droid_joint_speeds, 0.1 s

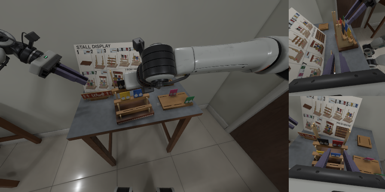R joints 104 19 -92 115 -120 79 83, 502 30 973, 66 21 -72, 30 -95 0, 53. L joints 69 57 -45 72 -68 93 -61, 544 301 972, 15 -69 -70, -98 -22 0, 20. Torso joints 274. Base. Head 1 44. Camera 152 1 1247, 72 1 -69, 1 -100 0

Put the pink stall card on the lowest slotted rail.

[-0.01, 0.49, 0.04, 0.20, 0.05, -0.10, -0.27, 0.59, 0.01, -0.01, -0.01, -0.01, -0.01, 0.00, 0.00, 0.85, 0.000, 0.000, 0.000, 0.00, 0.00, 0.00]
